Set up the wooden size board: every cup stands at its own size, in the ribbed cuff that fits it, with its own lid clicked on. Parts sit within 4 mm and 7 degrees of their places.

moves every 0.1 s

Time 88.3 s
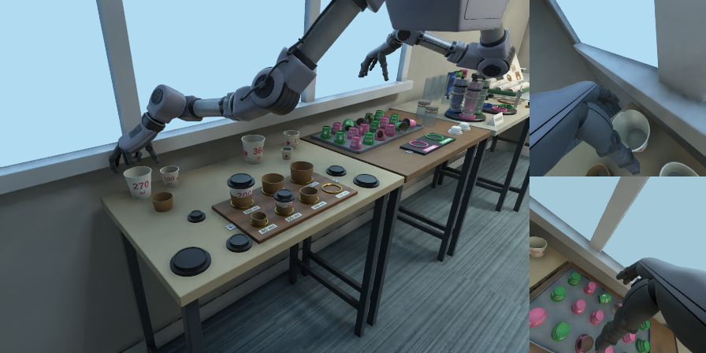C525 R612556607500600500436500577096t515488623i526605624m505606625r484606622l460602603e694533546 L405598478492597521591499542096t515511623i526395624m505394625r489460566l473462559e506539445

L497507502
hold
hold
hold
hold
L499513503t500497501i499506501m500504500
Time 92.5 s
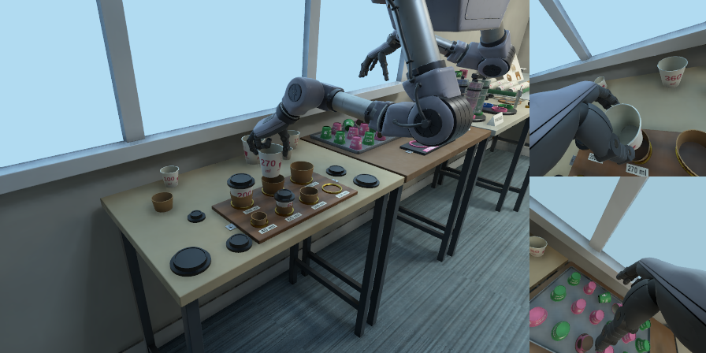C525 R613556607500600500436500577096t515488623i526605624m505606625r484606622l460602603e694533546 L505589481507598521594500467070t514496624i524411625m505411625r489460565l473462558e585544408

L507506500
L502502500500501499500
hold
hold
Lt501499500
hold
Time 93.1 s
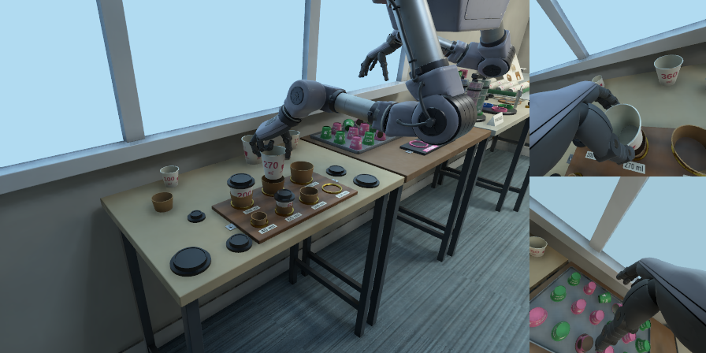C525 R612556607500600500436500577096t515488623i526605624m505606625r484606622l460602603e694533546 L506590481508597521594500465070t514496624i524411625m505411625r489460565l473462559e587543409

hold
L499516499
L499530498
L500531498
L500524499
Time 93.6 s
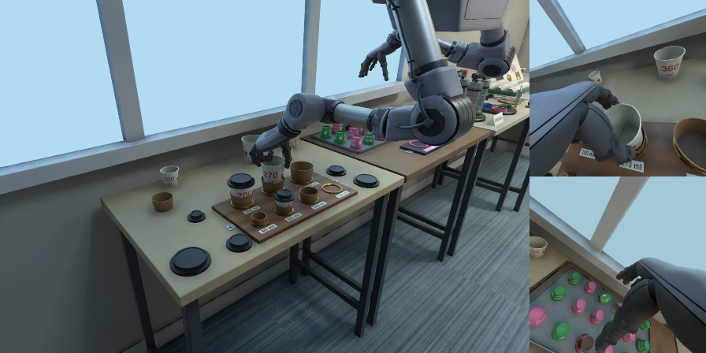C525 R613556607500600500436500577096t515488623i526605624m505606625r484606622l460602603e694533546 L506600481508597521594499465070t515496624i524411625m505411625r489460565l473462559e586544408

L500513500
hold
hold
hold
L500502500i500501500
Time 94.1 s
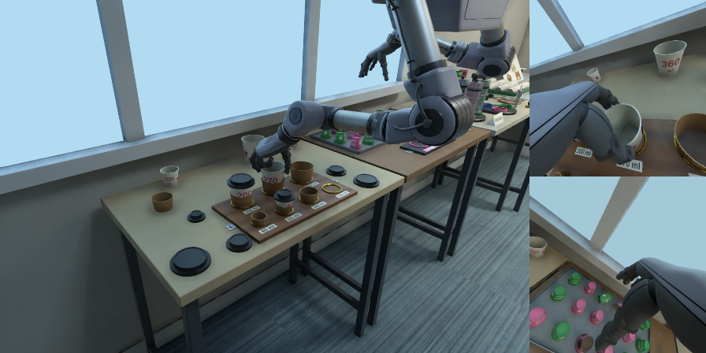C525 R613556607500600500436500577096t515488623i526605624m505606625r484606622l460602603e694533546 L506603481508597521594500465070t515496624i524411625m505411625r489460565l473462559e585544409

L500504500t499500500i500501500
Lt500501500i500499500m500499500
L500501500
Lt500502500i500498500m500498500
Lt500502500i500498500m500498500
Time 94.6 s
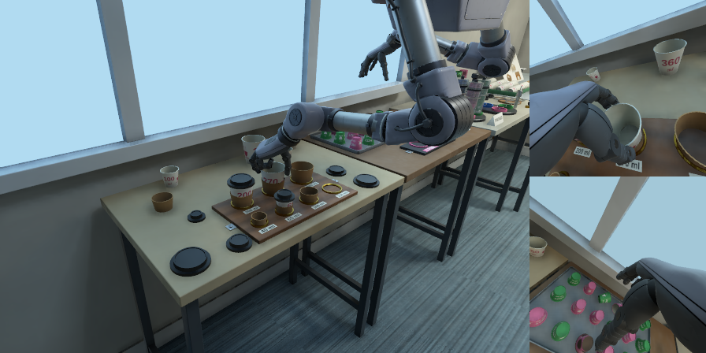C525 R613556607500600500436500577096t515488623i526605624m505606625r484606622l460602603e694533546 L506604481508597521594500465073t515498624i524409625m505409625r489460565l473462559e585544409

Lt500505500i500495500m500495500
Lt500508500i501493500m500492500r500500501
Lt500510500i501491500m500489500
Li500495501
Li500497500m500496500l500500501
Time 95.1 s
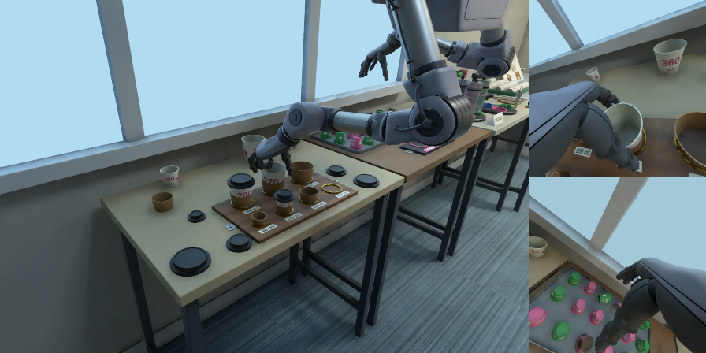C525 R613556607500600500436500577096t515488623i526605624m505606625r484606622l460602603e694533546 L506604481508597521594500465095t515509624i525399626m505398625r489460565l473462559e585544409

L500498500t500496500i500504500m500503500r500500501
L499485500500499500500t500493501m500505500
L494472501500497500500i500504500m500505500
L478472503500493500500t500498500i500501500m500501500
L460482506500489500500t500498500i500501500m500501500r500500499l500500499
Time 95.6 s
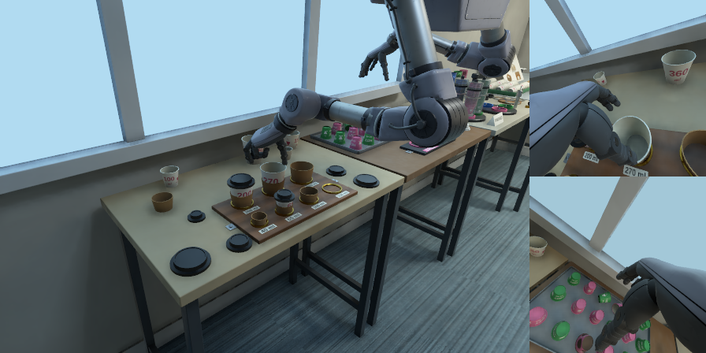C525 R613556607500600500436500577096t515488623i526605624m505606625r484606622l460602603e694533546 L500595482507597522596499472084t515502625i525404625m505402625r489460566l473462560e582545408

L449489507500487500500t501500500i500501500m500501500r500501500l500501500
L449494507500487500500t500499500r500500499
L450497507499487500500t500498500i500501500m500502500r500500499l500500499
L449500508499487501500t500501500m500501500r500499500l500499500
L449501509500487501500t500499500i500501500m500501500r500500499l500499499
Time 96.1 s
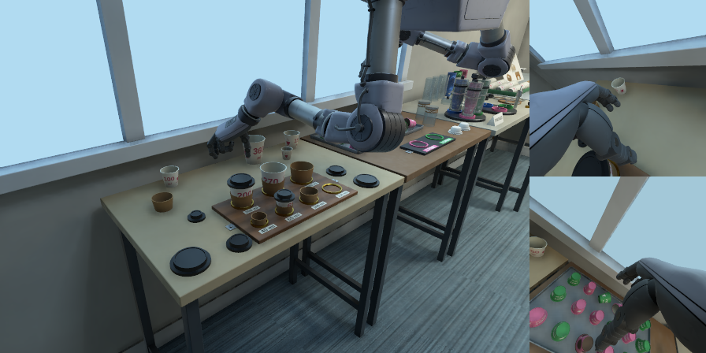C525 R612556607500600500436500577096t515488623i526605624m505606625r484606622l460602603e694533546 L472593486501597523600499496082t515502625i525405625m505404625r489460565l473462559e556551414

L449503508500486501500t500501500m500501500r500500501l500500501
L449504508500486500500
L449505509500486500500
L450507509499486501500
L451509510499487501500
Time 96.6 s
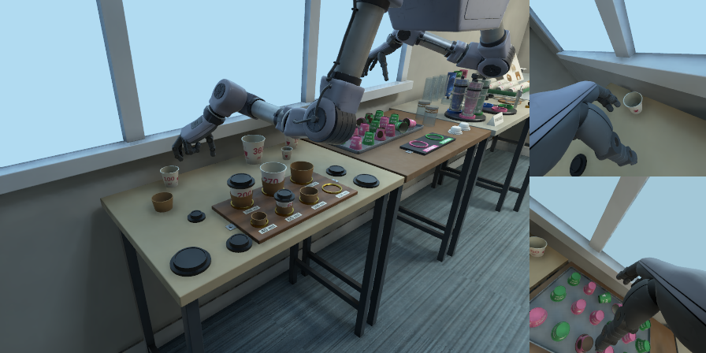C525 R612556607500600500436500577096t515488623i526605624m505606625r484606622l460602603e694533546 L445595491496597522598499522081t515502625i525406625m505405625r489460566l473462560e536552430

L452512511500487501500
L454515511500487501500
L462518510499488501500
L471518509499491500500
L484516507500495500500
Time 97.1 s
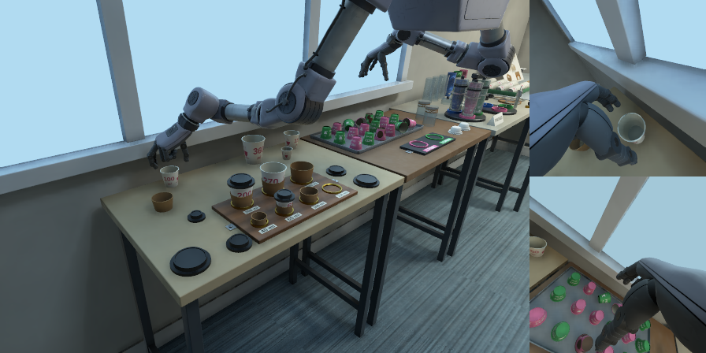C525 R612556607500600500436500577096t515488623i526605624m505606625r484606622l460602603e694533546 L424603496492597521591499541081t515502625i525406625m505405625r489460566l473462560e521547450

L492512505500497501500
L498507503
hold
L500501500
L500501499
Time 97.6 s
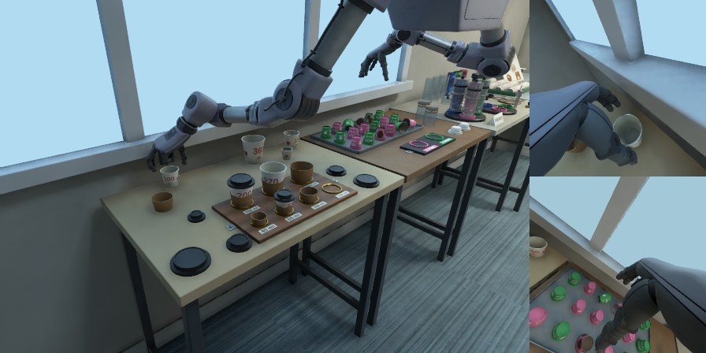C525 R612556607500600500436500577096t515488623i526605624m505606625r484606622l460602603e694533546 L423606497490597521591500542081t515502625i525406625m505405625r489460566l473462560e519546454

hold
hold
L499512502t500497500i500503500m500504500
L498523505t500494500i499507500m500507500
L499519505t500491500i499510500m500510500
L499508502t500489500i499511500m500511500
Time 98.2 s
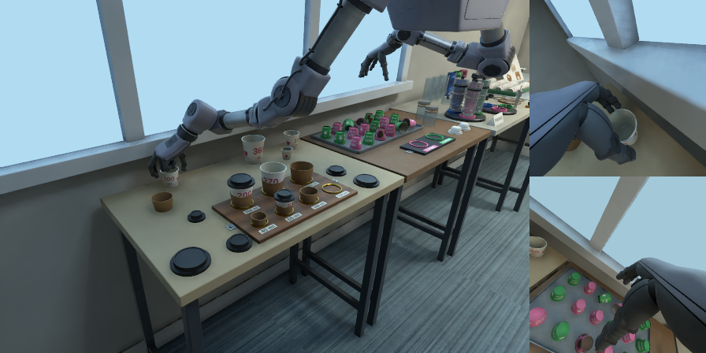C525 R613556607500600500436500577096t515488623i526605624m505606625r484606622l460602603e694533546 L422613498491597521591500542070t515496625i524412625m505411625r489460566l473462560e518545458

L499502500t500490500i500505500m500505500
Lt500497500i500505500m500505500
Lt500497500m500503500
Lt500500499i500501500m500501500
Lt500499500i500501500m500501500r500500499l500500499
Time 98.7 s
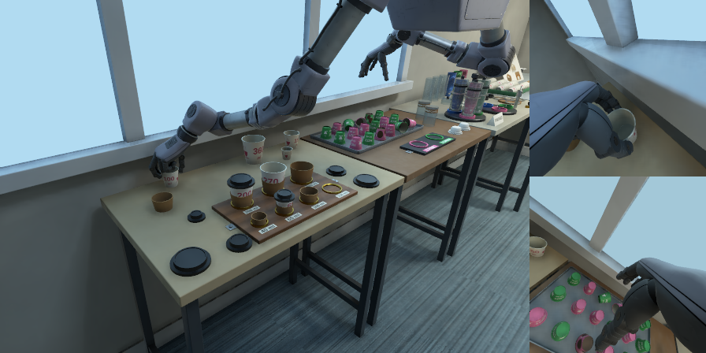C525 R613556607500600500436500577096t515488623i526605624m505606625r484606622l460602603e694533546 L422613498490597521591500542053t515488625i523420625m505419625r489460566l473462560e518544459

Lt500499500m500501500r500501500
Lt500498500
Li500501500r500500499l500500499
Lt500498500m500501500r500499498
Lt500498500i500502500l500500499
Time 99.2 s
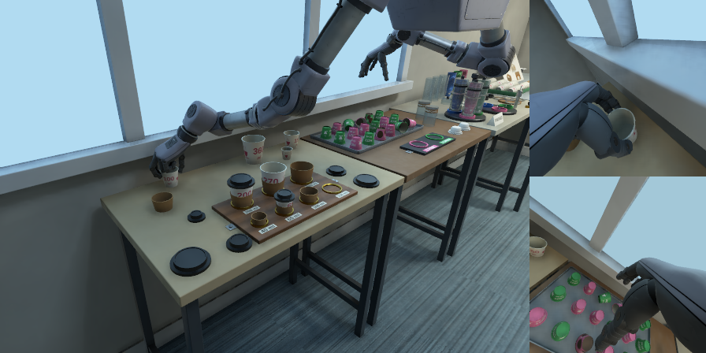C525 R613556607500600500436500577096t515488623i526605624m505606625r484606622l460602603e694533546 L422613498490597521591500542051t515487624i523420625m505420625r489460565l473462558e518544459

L501499500m500501500
L503493499500502500500r500500499l500500499
L507486498500504500500
L516481495500508500500
L528479492500513500500
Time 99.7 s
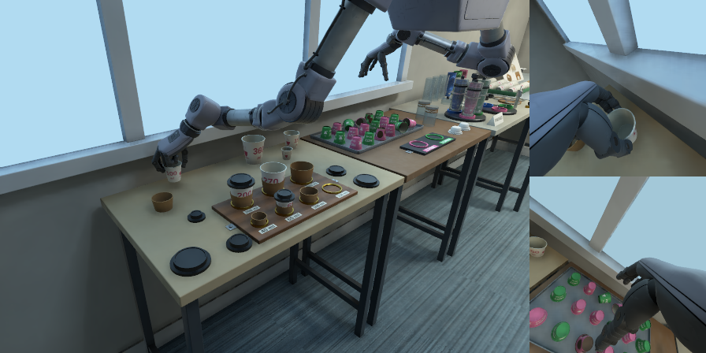C525 R612556607500600500436500577096t515488623i526605624m505606625r484606622l460602603e694533546 L427607497492597521594500534050t515486624i523421625m505421625r489460563l473462557e521547453

L539477488500517500500t500499500r500500501
L545476487500519499500l500500501
L547478487500519499500
L548479487500520500500
L550481486500520500500
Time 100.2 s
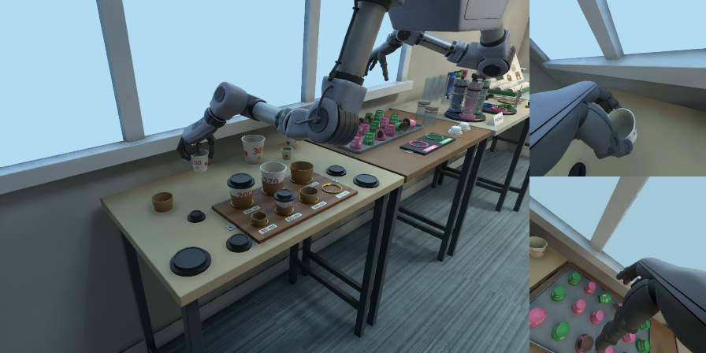C525 R613556607500600500436500577096t515488623i526605624m505606625r484606622l460602603e694533546 L452595490499598522600501500050t515487624i523421625m505421625r489460564l473462558e536551426

L550482486500520499500
L549483486500520499500
L550484486501520499500r500500501
L551487486501519499500
L552488486500520499500
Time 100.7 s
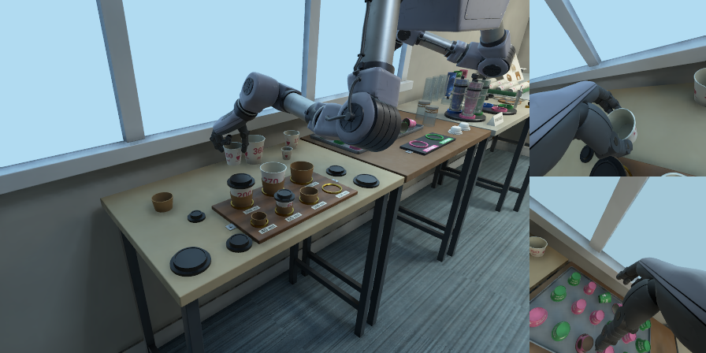C525 R612556607500600500436500577096t515488623i526605624m505606625r484606622l460602603e694533546 L479586482507598521594501465050t515487624i523421625m505421625r489460565l473462558e548544400

L552489486500520499500
L551491486501520499500
L552494486501520499500
L553497486500520499500
L553501486500520499500
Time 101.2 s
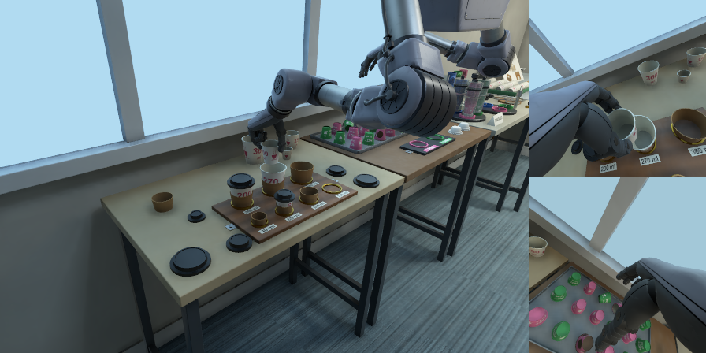C525 R612556607500600500436500577096t515488623i526605624m505606625r484606622l460602603e694533546 L507582474514598517575500434050t515487624i523421625m505421625r489460565l473462558e559530382

L553506486500520499500
L550514486501519499500
L545522488501519499500
L535531491500518500500
L524535494500516500500
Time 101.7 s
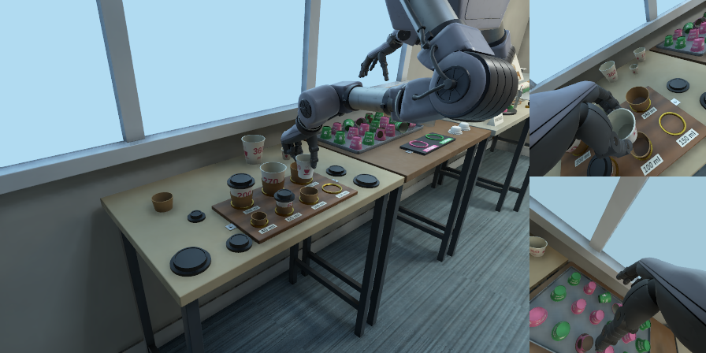C525 R613556607500600500436500577096t515488623i526605624m505606625r484606622l460602603e694533546 L530593468519598511549500413050t515487624i523421625m505421625r489460565l473462558e578523379

L513531497500511499500
L504521498500505499500
L500511499500502500500
L500504500
hold
hold
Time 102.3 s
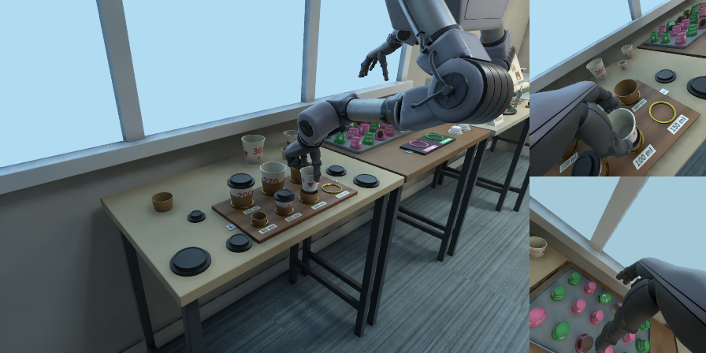C525 R612556607500600500436500577096t515488623i526605624m505606625r484606622l460602603e694533546 L532600467520598509542500409050t515487624i523421625m505421625r489460565l473462558e579526381

hold
L499517500
L499532500
L500525501
hold
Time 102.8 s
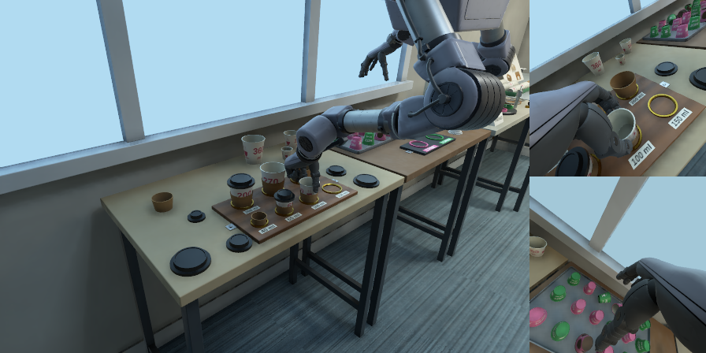C525 R613556607500600500436500577096t515488623i526605624m505606625r484606622l460602603e694533546 L532609468520597510542500409050t515486624i523421625m505421625r489460565l473462558e580530385

L500501499
hold
hold
L500502500t500499500i500501500
L500504499t500501500i500499500
L500503500m500499500
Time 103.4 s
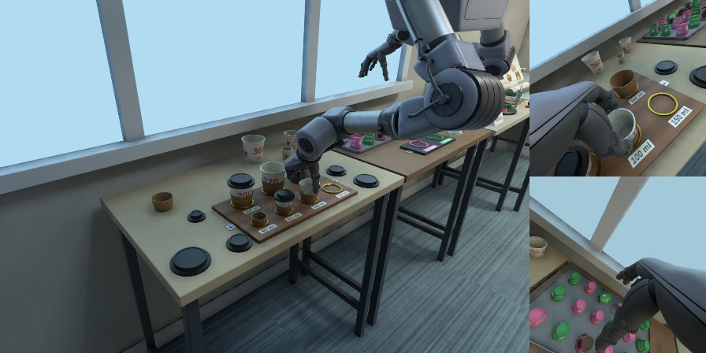C525 R612556607500600500436500577096t515488623i526605624m505606625r484606622l460602603e694533546 L532610467520597509542500409050t515487624i523421625m505421625r489460565l473462558e580530386

Lt500502500i500498500m500498500
Lt500503500i500496500m500496500
Lt500507500i501493500m500493500l500500501
Lt500509500i501491500m500490500r500500501
Lt500509500i501491500m500491500
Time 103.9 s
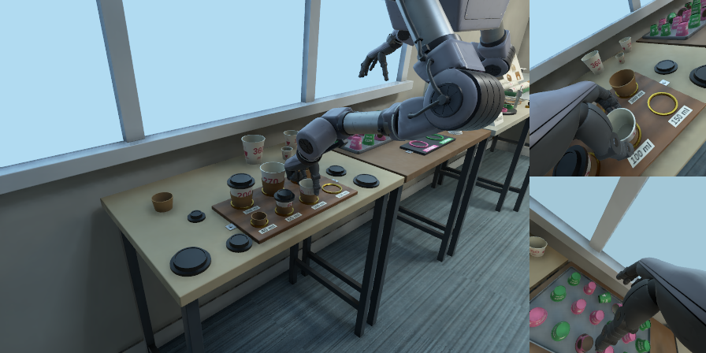C525 R613556607500600500436500577096t515488623i526605624m505606625r484606622l460602603e694533546 L532610467520598509542500409064t515493624i524414626m505414625r489460565l473462559e580530386

hold
hold
L500483500m500499500
L497466500500500501500t500503500i500497500m500497500
L485459498499500502500
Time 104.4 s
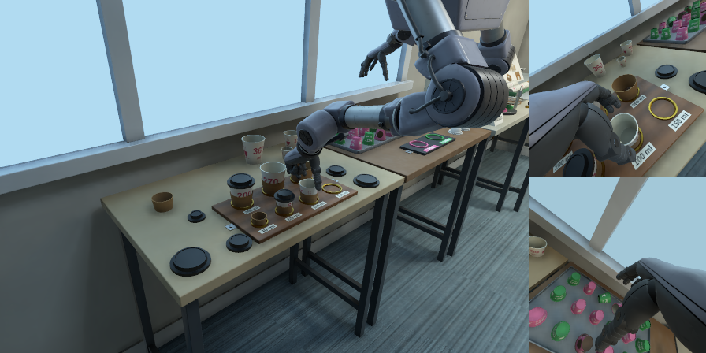C525 R613556607500600500436500577096t515488623i526605624m505606625r484606622l460602603e694533546 L531604467520598509542500409076t515499624i525408626m505408625r489460566l473462559e579527383

L472460498499500502500
L459470497499500502500
L451480497499500503500
L448489497498500503500
L446494498498500503500
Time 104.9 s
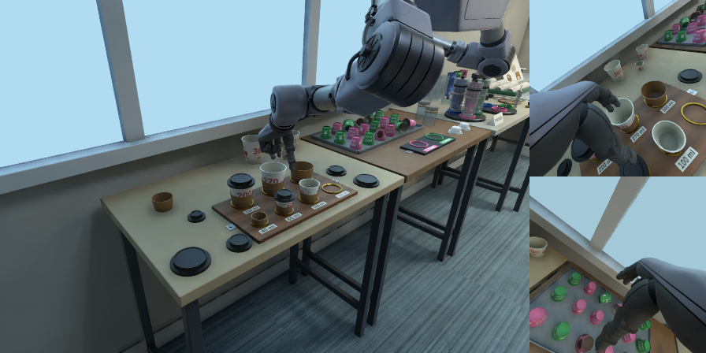C525 R612556607500600500436500577096t515488623i526605624m505606625r484606622l460602603e694533546 L510589466515599507542500409081t515501624i525406626m505406625r489460566l473462559e541512370

L444498497499500503500
L445501497499500503500
L446504497499500503500
L446506497499499503500
L446508496499500504500
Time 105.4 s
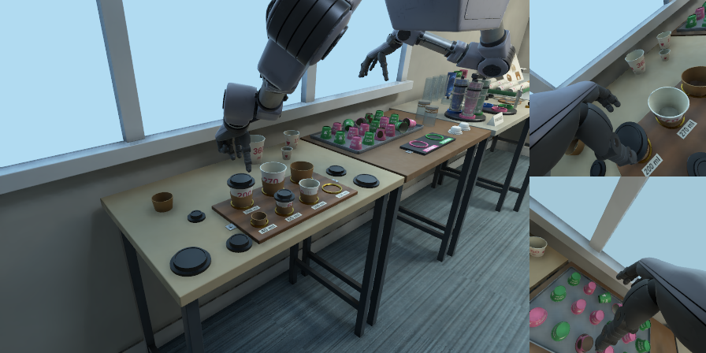C525 R613556607500600500436500577096t515488623i526605624m505606625r484606622l460602603e694533546 L481590465511599505542500409081t515501624i525406626m505406625r489460566l473462559e514500376

L445510497498500504500
L447511497498500503500
L448512498499500503500
L448514497499500504500
L449516497498500503500
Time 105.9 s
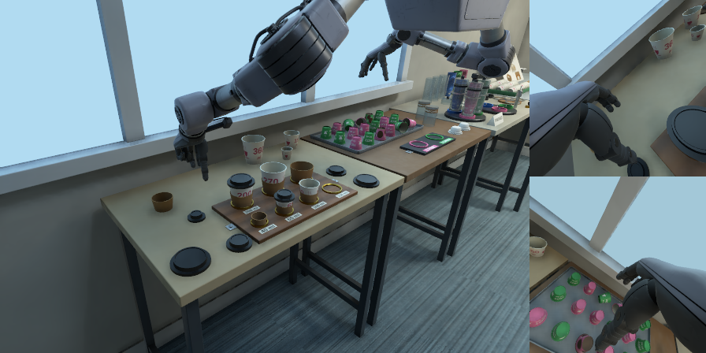C525 R612556607500600500436500577096t515488623i526605624m505606625r484606622l460602603e694533546 L452596463505600503542500409081t515501624i525406626m505406625r489460566l473462559e511514387

L449519498498500503500
L451520498499500504500
L458523498499500503500
L466523498498500503500
L479520499
